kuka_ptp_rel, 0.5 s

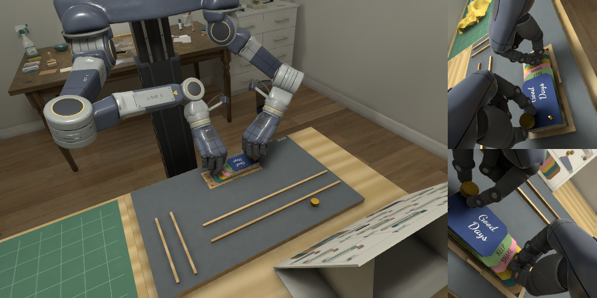R joints 14 77 -103 110 37 -89 91, 411 3 45, 0 -10 -99, 99 14 -1, 0, tips 15 41 124, 23 48 125, 6 49 125, -10 43 58, -22 40 53. L joints 55 51 -74 102 75 -81 -37, 433 123 66, 0 -1 -100, -27 96 -1, 1, tips 4 -35 124, 27 -56 126, 7 -45 69, -10 -41 62, -22 -41 56. Torso joints 530. Base. Camera 955 -198 571, -73 31 -61, 44 90 -6

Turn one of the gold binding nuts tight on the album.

L: GRIP(14.5)
L: SET_thumb({thumb_x 12.7, thumb_y 9.8, thumb_z 0.1})
L: SET_index({index_x -12.2, index_y -9.0, index_z 0.0})
